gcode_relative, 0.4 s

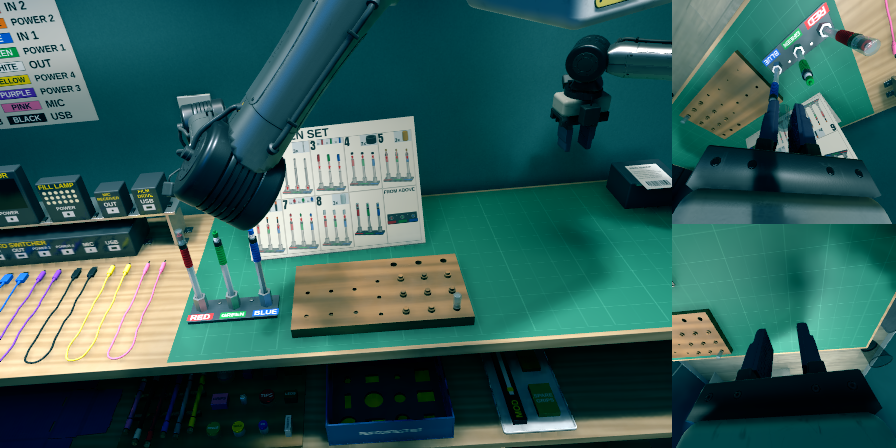R 210 -260 249, 0 0 -100, -39 -92 0, 32. L 390 436 258, 0 0 -100, 97 23 0, 15. Base. Camera -465 608 770, 75 -34 -56, -47 -88 -9

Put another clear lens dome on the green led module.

T2 G91 G1 X20.7 Y26.2 Z-18.7 A0.3 B0.1 C7.5 S10.4
